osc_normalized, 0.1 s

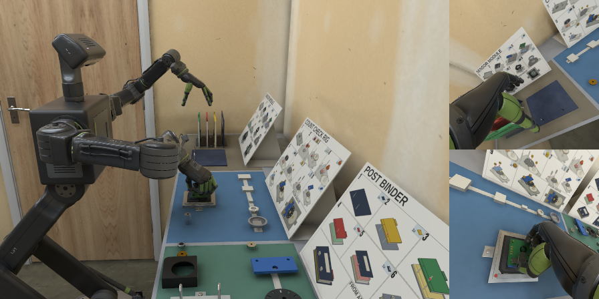R 433 -53 28, 3 11 -99, 94 -34 -1, 13, tips 17 27 107, 17 66 107, 6 44 74, -10 40 65, -21 39 59. L 412 384 264, 1 0 -100, -100 0 -1, 96, tips 15 12 123, 21 -106 124, 4 -106 125, -13 -107 122, -28 -104 102. Base. Camera 446 -1166 565, 6 95 -32, 100 -6 1

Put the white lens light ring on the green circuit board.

[-0.002, -0.002, 0.062, -0.049, 0.030, 0.000, 0.75, 0.000, 0.000, 0.000, 0.000, 0.000, 0.000, 0.000, 0.000, 0.000, 0.000, 0.000, 0.000, 0.000, 0.000, 0.000, 0.000, 0.000, 0.000, 0.000, 0.000, 0.000, -1.00, 0.000, 0.000, 0.000, 0.000, 0.000, 0.000, 0.000, 0.000, 0.000, 0.000, 0.000, 0.000, 0.000, 0.000, 0.000, 0.000, 0.000, 0.000]
